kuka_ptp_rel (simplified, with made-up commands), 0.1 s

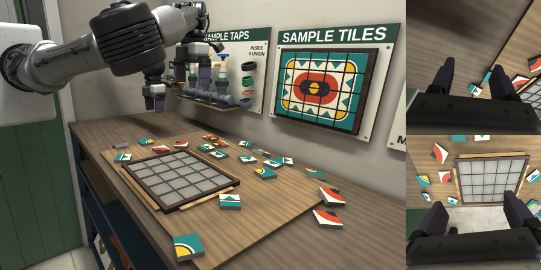R joints 146 79 -127 115 106 -103 34, 389 -447 276, 0 0 -100, 0 -100 0, 94. L joints 99 -3 -102 85 100 -79 86, 463 -134 125, 0 0 -100, 0 -100 0, 60. Torso joints 243. Base. Camera -111 -996 352, 67 67 -32, 71 -71 2

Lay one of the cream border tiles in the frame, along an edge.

R: PTP_REL {A1 0.02, A2 0.07, A3 -0.01, A4 0.14, A5 0.02, A6 -0.02, A7 0.09}
L: PTP_REL {A1 0.00, A2 0.06, A3 -0.02, A4 0.18, A5 -0.01, A6 0.02, A7 0.11}
SET_base({forward 15.1, left -2.6, turn_left 0.49})
